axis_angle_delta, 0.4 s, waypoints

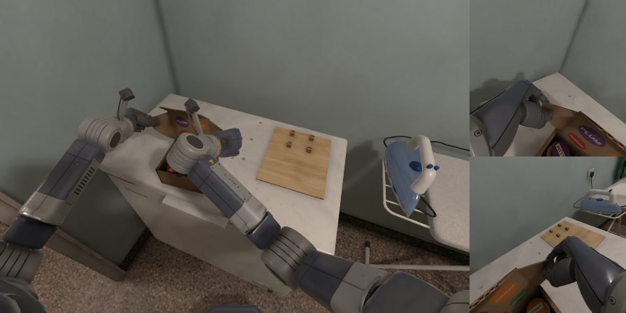R 604 37 179, 72 20 -67, 24 -97 -3, 0, tips 15 39 122, 16 56 124, 6 44 70, -10 40 62, -21 40 56. L 669 266 180, 50 -55 -67, -73 -68 2, 0, tips 14 -41 123, 16 -57 124, 6 -44 70, -10 -40 62, -21 -39 56. Base. Head 0 49. Camera 113 2 658, 65 0 -76, 0 -100 0

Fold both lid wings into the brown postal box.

right position: -1.5 2.6 -0.1; rotation: -0.09 0.01 1.00 13.1; thumb: 0.1 0.3 -0.1; index: 0.1 -0.4 -0.1; middle: 0.0 0.0 -0.1; ring: 0.0 0.0 -0.1; little: 0.0 0.1 -0.1
left position: -2.6 -1.5 -0.1; rotation: 0.07 -0.03 -1.00 12.6; thumb: 0.1 -0.3 -0.1; index: 0.1 0.4 -0.1; middle: 0.0 0.0 -0.1; ring: 0.0 0.0 0.0; little: 0.0 0.0 -0.2
base: 0.0 0.0 0.0
head: 0.1 -0.1
